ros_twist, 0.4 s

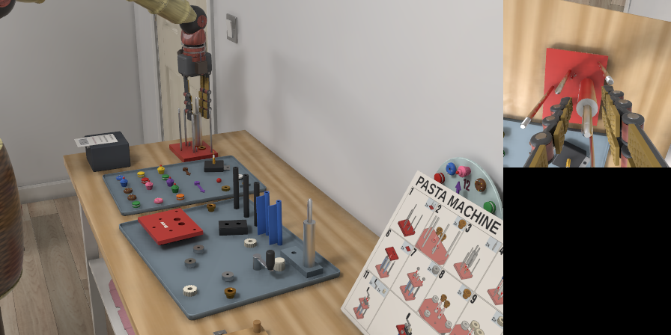R 817 172 126, 0 0 -100, 100 -1 0, 36. Base. Camera -209 -1566 745, 54 76 -37, 81 -58 -1

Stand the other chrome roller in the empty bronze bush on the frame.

twist: {linear: {x: -0.005, y: -0.004, z: 0.158}, angular: {x: 0.00, y: 0.00, z: 0.00}}
gripper: {position: 0.037}
cmd_vel: {linear: {x: 0.000, y: 0.000}, angular: {z: 0.000}}
